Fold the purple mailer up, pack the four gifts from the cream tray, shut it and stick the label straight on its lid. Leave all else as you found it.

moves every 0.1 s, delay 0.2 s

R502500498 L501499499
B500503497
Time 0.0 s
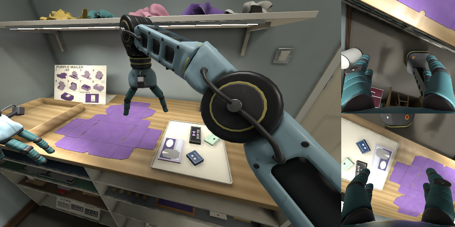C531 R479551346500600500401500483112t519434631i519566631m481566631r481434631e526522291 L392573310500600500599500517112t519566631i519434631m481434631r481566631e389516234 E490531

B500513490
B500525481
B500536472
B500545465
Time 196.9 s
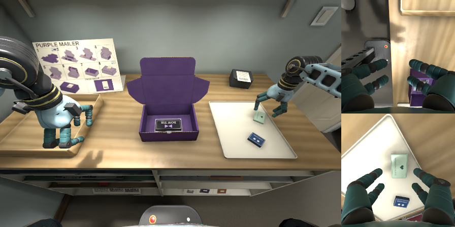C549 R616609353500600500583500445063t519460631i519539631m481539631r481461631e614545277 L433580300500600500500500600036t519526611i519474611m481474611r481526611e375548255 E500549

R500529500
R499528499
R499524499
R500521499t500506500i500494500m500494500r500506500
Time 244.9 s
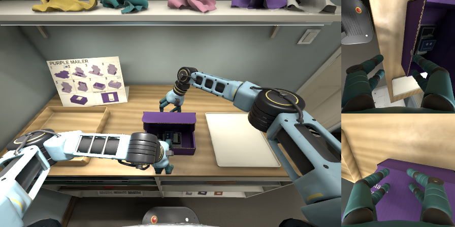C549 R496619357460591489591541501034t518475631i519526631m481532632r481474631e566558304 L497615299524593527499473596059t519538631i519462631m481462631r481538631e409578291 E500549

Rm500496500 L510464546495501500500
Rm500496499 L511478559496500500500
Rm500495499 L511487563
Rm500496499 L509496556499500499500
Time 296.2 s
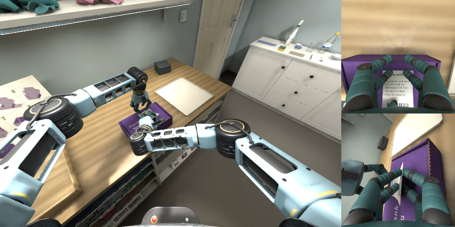C549 R476624354506541591549579462000t518501629i519515629m481508630r481496630e546581297 L459628373489599513576500565022t519519631i519481631m481481631r481519631e425564301 E500549

Lr500500501
Rt500502499
L502507497m500501501
L503507495501499501500
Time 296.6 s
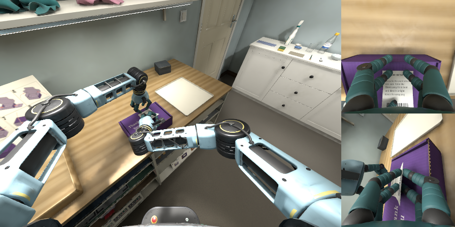C549 R476624355506541591549579462000t518500629i519515629m481508630r481496630e546581297 L459628374489599512576500565022t519519631i519481631m481480630r481519630e426564302 E500549

L505507493m500502501r500501501
L507507492
L507507492
L507507492
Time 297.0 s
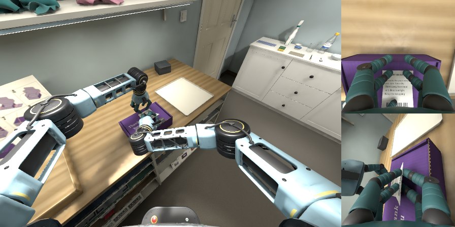C549 R476624354506541591549579462000t518501629i519515629m481508630r481496630e546581297 L459628373489599513575500566022t519519631i519481631m481481631r481518631e425564301 E500549

L507507492r500502502
L506507492m500498502r500503502
L505507493m500497502
L503507495m500496502r500504502
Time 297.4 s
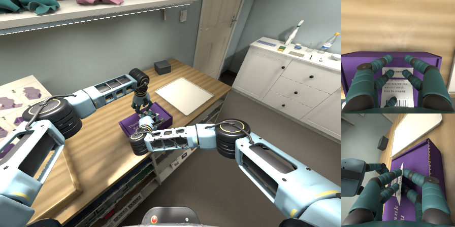C549 R476624354506541591549579462000t518501629i519515629m481508630r481496630e546581297 L461628371489598513575500566022t519519631i519481631m481484630r481517630e424564301 E500549

Lm500495502r500505502
Lm500494502
Lm500493502r500506502
hold
Lm500492502
Lr500507503
Lm500491503
Lm500491503r500508503
Lm500490503r500509503
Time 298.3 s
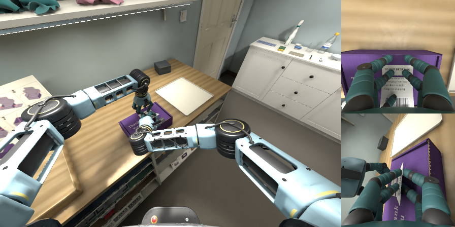C549 R476624354506541591549579462000t518501629i519515629m481508630r481496630e546581297 L462628370489598513575499566022t519519631i519481631m481483631r481517631e424564301 E500549

L501508498
L501509498m500489503r500510503
hold
R501499500t500501500i500499500m500494498r500507497 Lm500488503r500511503
R501498500t500501500i500499500m500499500r500499500
R501497500t500498500i500502500m500502500r500498500 Lr500512502
R501497501t500495500i500504500m500504500r500496500 L500509498m500487503
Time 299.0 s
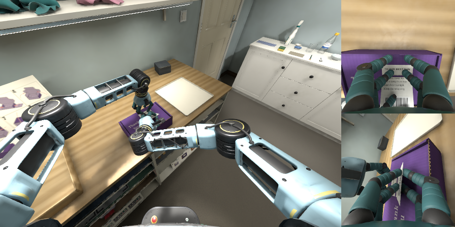C548 R476624355506541591549579462000t518501629i519515629m481508630r481496630e546581297 L462628371489599513575499566022t519519631i519481631m481483631r481517631e424565301 E500549

R501496501t500484501i500511501m500511500r500488500 Lr500513502
R501496500t500485501m500512500 Lm500486504r500513503
R501496500t500489501i500505501m500512500 Lm500485503
R502497500t500495501i500498501m500509500
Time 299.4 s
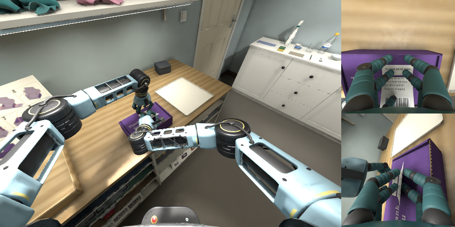C548 R475623355506541591549579462009t518494630i519519630m481513631r481491630e546580297 L462628370489599513575500566022t519519631i519481631m481484630r481518630e424565301 E500549

R502497500i500494501 Lm500484504
Ri500494501r500499501 Lm500484504
R503499499t500499500m500502500 Lm500483504
R505499497i500497500m500501500 Lr500513504
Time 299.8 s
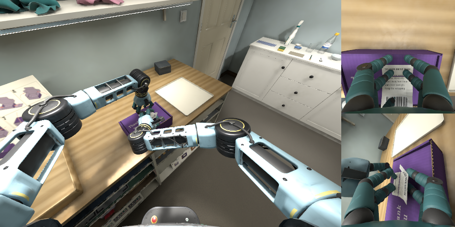C548 R475622355506541591549579462023t518483631i519521631m481523631r481483631e546580298 L462628370489599513575499566022t519519631i519481631m481483630r481518630e424565301 E500549

R506500495i500498499m500501500
R506500494m500495500 Lm500483504
R505500495m500494500 Lm500483503
R505500495 Lm500483503
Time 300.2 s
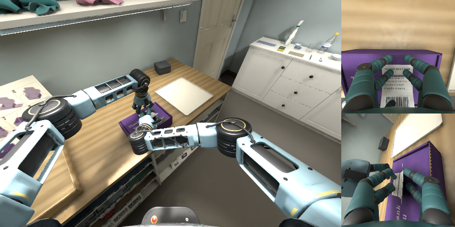C548 R476622354506541591549579462020t518482631i519518631m481524631r481482631e546580298 L462628371489599513575499566022t519519631i519481631m481482631r481519631e424565302 E500549

R505500495
R506500494
R505501495
hold
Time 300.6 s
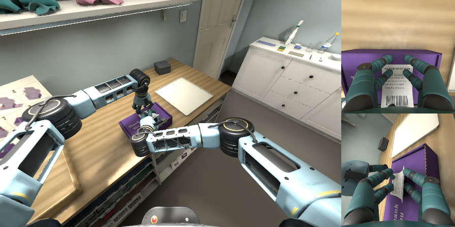C548 R478622352505541591549579462020t518482631i519518631m481519631r481482632e548580298 L462628371489599513575499566022t519519631i519481631m481480631r481519631e424565302 E500549

hold
Lm500485504
R500500500
hold
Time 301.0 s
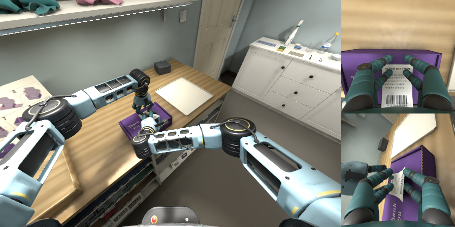C548 R479622351506541591549579462020t518482631i519518631m481518631r481482632e550580298 L462628371489599513575499566022t519519631i519481631m481480631r481519631e424565302 E500549

Lm500486503
Lr500512502
hold
hold
R500501501 Lr500511502
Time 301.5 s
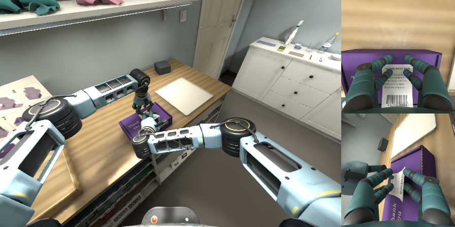C548 R479622351506541591549579462020t518482631i519518631m481518631r481482632e550580299 L462628371489599513575500566022t519519631i519481631m481480632r481520632e424565302 E500549

R499501502 Lr500510502
hold
Lm500487503r500509502
Lm500487502
hold
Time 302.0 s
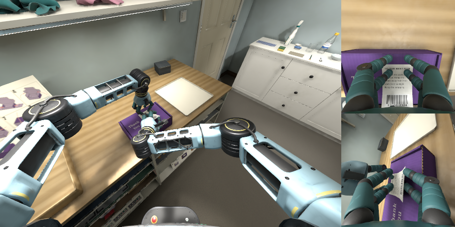C548 R479622351506541591549579462020t518482631i519518631m481518631r481482632e549580298 L462628371489599513575500566022t519519631i519481631m481480632r481521632e424565302 E500549

Lr500508501
R501500499 L499510499
R504500496 Lm500488503
R507500492
R510501489 Lr500507502
R511501487 Lm500488503
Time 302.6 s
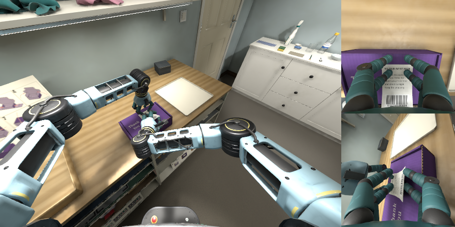C548 R479622351506541591549579462020t518482631i519518631m481518631r481482632e550580298 L462628371489599513575500566022t519519631i519481631m481480631r481521631e424565302 E500549

R515500484 Lm500489503r500506502
R518498481t500495500i500505500m500505500r500495499
R525496480500498500500
R533495483500496500500 L500510498
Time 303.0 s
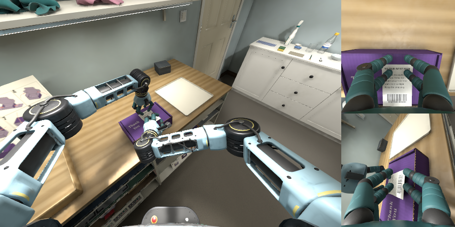C548 R483622346505541591549579462020t518482631i519518631m481518631r481482632e555581299 L462628371489599513575500566022t519519631i519481631m481480631r481521631e424565302 E500549

R544492493500491500500r500498500 L503510494r500505502
R553490503500486499500 L506510490m500490503
R559488510500483499500 L510510486
R561487511500482500500 L512510484r500504502
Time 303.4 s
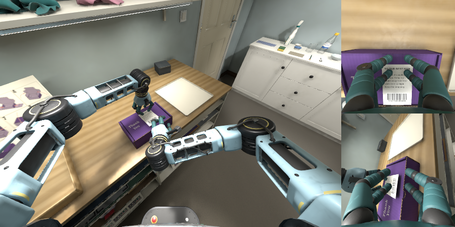C548 R493620341500541591551579465029t518477631i519522631m481523631r481478631e566579299 L462628370489599513575500566022t519519631i519481631m481480631r481521631e424565302 E500549

R557488511500483500500 L513510484r500503502
R549489509500485500500 L512511484m500493503r500502502
R532493506500489500500 L511511484
R516496503 L512511484m500496502r500501501
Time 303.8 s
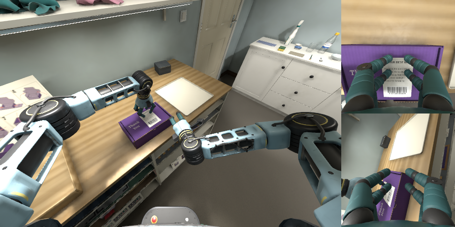C548 R512616344482541590557578476029t518477631i519523631m481523631r481477631e594569293 L465628366489598513575500566022t519519631i519481631m481477632r481522632e422565301 E500549

L512511484m500497502
R501500501 L511511485m500498502r500500501
L511511485m500499502
L512511484m500499501
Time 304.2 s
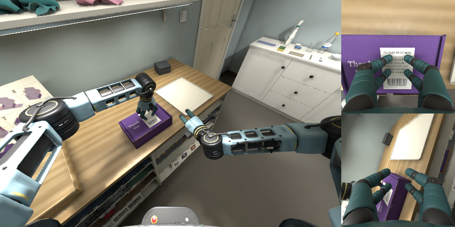C548 R520614346474541588559578481029t518477631i519523631m481523631r481477631e604564287 L470628362489598513575500566022t519519631i519481631m481477632r481521632e422565301 E500549

L512511484m500499501r500501500
L512511484500500500500m500499501r500501500
L512511484m500499501
L511510485m500499502
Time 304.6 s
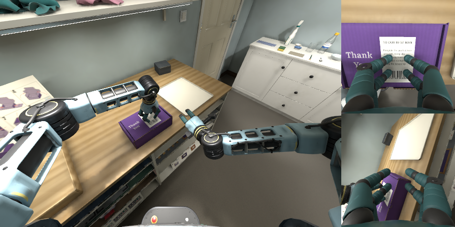C548 R520615346474541588559578481029t518477631i519523631m481523631r481477631e604564287 L473628357489598513575500566022t519519631i519481631m481479632r481519632e422566301 E500549

L509510489
Lr500503501
Lm500497502
Lm500496502
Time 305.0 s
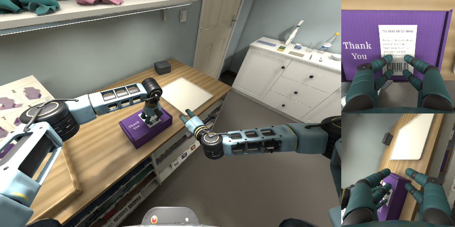C548 R520615346474541588559578481029t518477631i519523631m481523631r481477631e605564287 L476629354489599513575500566022t519519631i519481631m481482631r481518631e422566301 E500549

hold
hold
Lr500504501
Lm500495502
R501500499
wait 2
Lr500505502
Lm500494502
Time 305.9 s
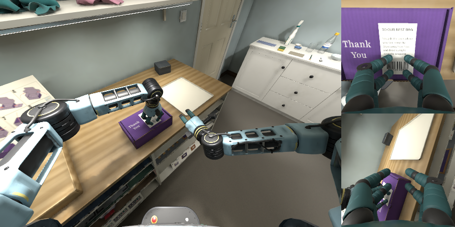C548 R520615345474541588559578481029t518477631i519523631m481523631r481477631e605564287 L476629354489599513575500566022t519519631i519481631m481482631r481518631e422566301 E500549

L501509497
hold
L498509494r500506502
L493509490
L487508492m500494503r500506502
L483508499
L480508509m500492503r500500502
